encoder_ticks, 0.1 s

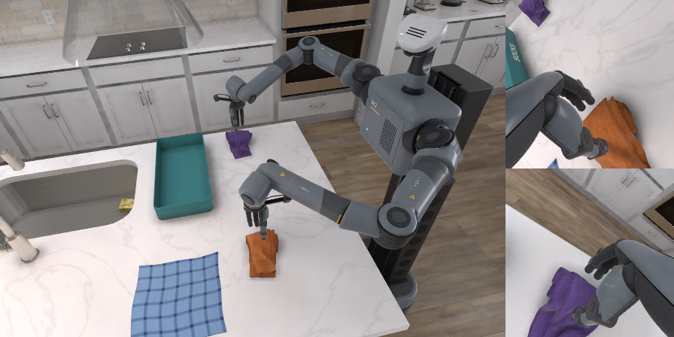R joints 77 84 -87 98 83 -84 128, 578 -432 83, 4 30 -95, -10 -95 -30, 58, tips 17 10 123, 27 84 125, 6 84 125, -16 83 121. L joints 61 53 -52 91 93 -84 -48, 594 174 78, 2 31 -95, 7 95 31, 58, tips 17 -9 123, 27 -83 125, 6 -84 125, -16 -83 121. Torso joints 692. Base. Camera 714 810 899, -12 -74 -66, -98 20 -5
2919,2999,1061,3160,2988,1090,3502,58,17,10,123,27,84,125,6,84,125,-16,83,121,2747,2656,1454,3084,3106,1089,1505,58,17,-9,123,27,-83,125,6,-84,125,-16,-83,121,692,0,0,2048

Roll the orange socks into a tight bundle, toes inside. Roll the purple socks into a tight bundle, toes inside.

2943,2938,1009,3189,2887,1019,3583,58,17,9,124,27,84,125,6,84,124,-16,84,121,2696,2681,1509,3034,3217,1114,1365,58,17,-9,123,27,-84,125,6,-84,125,-16,-83,121,692,0,0,2048
